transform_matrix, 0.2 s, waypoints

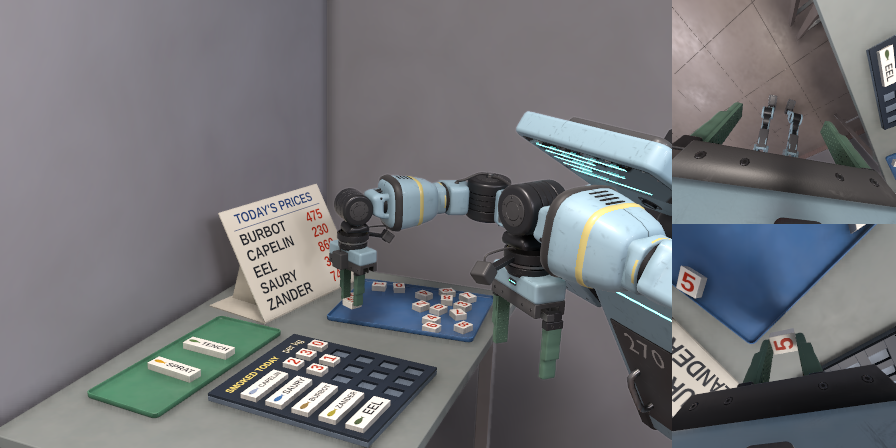R 425 -620 74, 0 -1 -100, -30 95 -1, 33. L 428 62 249, 0 0 -100, 0 -100 0, 110. Base. Camera 1025 956 741, -32 -90 -28, -94 33 0
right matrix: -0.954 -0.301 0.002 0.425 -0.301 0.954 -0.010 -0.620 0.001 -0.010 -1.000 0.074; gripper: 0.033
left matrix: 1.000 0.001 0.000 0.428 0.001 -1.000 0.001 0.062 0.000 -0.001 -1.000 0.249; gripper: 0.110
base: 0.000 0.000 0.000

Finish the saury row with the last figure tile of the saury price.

right matrix: -0.895 -0.447 0.005 0.455 -0.447 0.895 0.000 -0.564 -0.004 -0.003 -1.000 0.073; gripper: 0.027
left matrix: 1.000 0.001 0.000 0.428 0.001 -1.000 0.000 0.062 0.000 0.000 -1.000 0.249
